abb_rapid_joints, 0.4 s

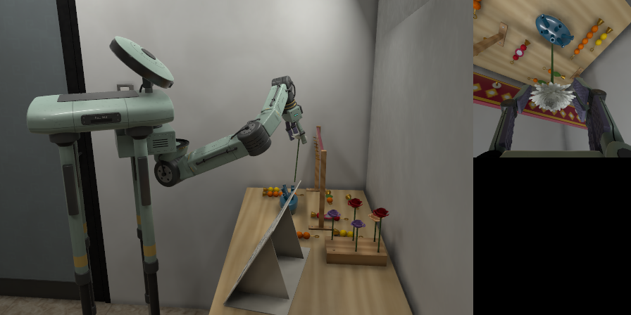R joints 46 112 -67 92 100 -95 47, 778 59 332, 35 6 -93, -9 100 3, 69. Torso joints 615. Base. Camera -28 -1615 802, 29 91 -29, 95 -31 -2
MoveAbsJ [45.8,112.0,-66.6,92.3,99.9,-95.5,47.2], vmax, fine, tool0;
g_MoveTo 69.2;
Set_torso [615.2];
Set_base [0.0,0.0,0.0];

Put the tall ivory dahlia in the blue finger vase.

MoveAbsJ [46.1,111.6,-66.7,92.9,99.7,-95.0,47.4], vmax, fine, tool0;
g_MoveTo 58.9;
Set_base [-0.1,-0.1,0.0];
